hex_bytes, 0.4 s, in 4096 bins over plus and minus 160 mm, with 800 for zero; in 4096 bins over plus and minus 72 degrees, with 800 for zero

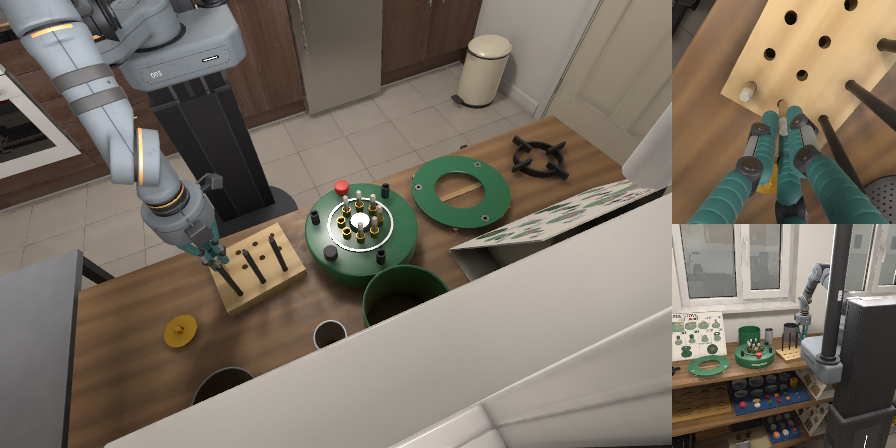R -304 589 335, 1 100 -1, 96 0 27, 11. Base. Camera 687, -7 82 57, 100 9 0

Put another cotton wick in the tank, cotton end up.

98CC016F38017FB824EFE800800800
